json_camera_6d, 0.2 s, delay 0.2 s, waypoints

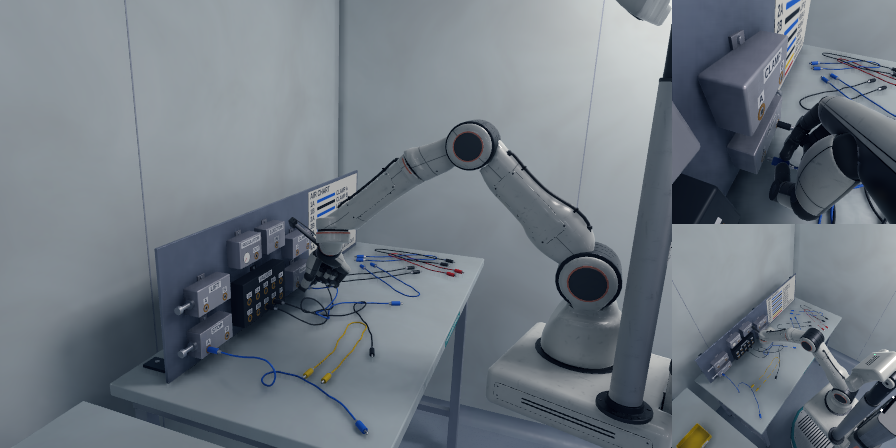R -86 193 1527, -46 82 36, 41 -16 90, 0, tips 25 52 155, 27 78 157, 9 65 88, -14 62 79, -31 59 72. Base. Camera 1471, 1 -97 -26
{"arm": {"position": [-0.086, 0.193, 1.527], "rotation": [-0.789, -0.556, 0.261, 0.411, -0.163, 0.897], "gripper": 0.000, "thumb": [0.025, 0.052, 0.155], "index": [0.027, 0.078, 0.157], "middle": [0.009, 0.065, 0.088], "ring": [-0.014, 0.062, 0.079], "little": [-0.031, 0.059, 0.072]}, "base": [0.000, 0.000, 0.000]}

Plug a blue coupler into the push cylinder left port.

{"arm": {"position": [-0.091, 0.192, 1.530], "rotation": [-0.793, -0.550, 0.262, 0.410, -0.162, 0.898], "gripper": 0.000, "thumb": [0.026, 0.062, 0.151], "index": [0.028, 0.070, 0.153], "middle": [0.009, 0.064, 0.089], "ring": [-0.015, 0.061, 0.078], "little": [-0.030, 0.059, 0.073]}, "base": [0.000, 0.000, 0.000]}
